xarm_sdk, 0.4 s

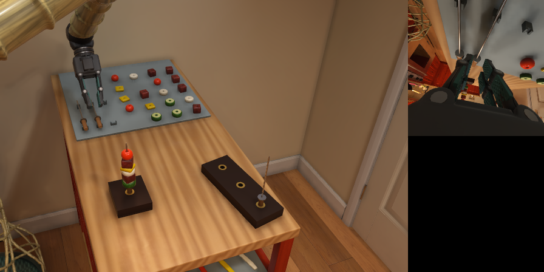R 514 137 70, -3 -67 -74, 100 -4 0, 24. Base. Camera 305 -1060 803, 37 72 -59, 90 -42 5
arm.set_servo_cartesian([513.8, 136.6, 69.8, 179.9, 42.3, 87.5])
arm.set_gripper_position(182)
base.move(0.0, 0.0, 0.0)

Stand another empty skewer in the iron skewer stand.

arm.set_servo_cartesian([514.0, 136.4, 45.5, 179.9, 42.3, 87.5])
base.move(0.1, 0.0, 0.0)
